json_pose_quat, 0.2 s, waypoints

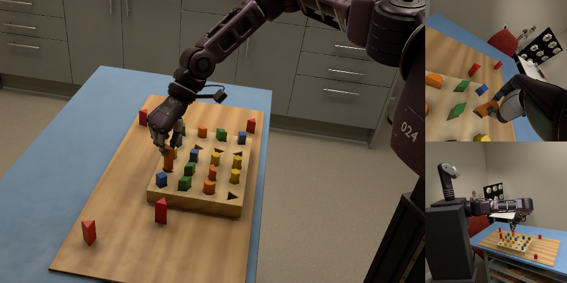R 391 -386 104, 0 0 -100, 88 48 0, 3, tips 14 27 104, 14 48 106, 6 38 53, -9 36 47, -18 35 43. Base. Camera 607 353 675, -33 -75 -58, -93 35 8
{"arm": {"position": [0.391, -0.386, 0.104], "rotation": [0.001, 0.510, 0.860, 0.001], "gripper": 0.003, "thumb": [0.014, 0.027, 0.104], "index": [0.014, 0.048, 0.106], "middle": [0.006, 0.038, 0.053], "ring": [-0.009, 0.036, 0.047], "little": [-0.018, 0.035, 0.043]}, "base": [0.000, 0.000, 0.000]}

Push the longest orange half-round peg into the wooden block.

{"arm": {"rotation": [0.000, 0.506, 0.862, 0.001], "gripper": 0.000, "thumb": [0.014, 0.039, 0.100], "index": [0.016, 0.036, 0.101]}}
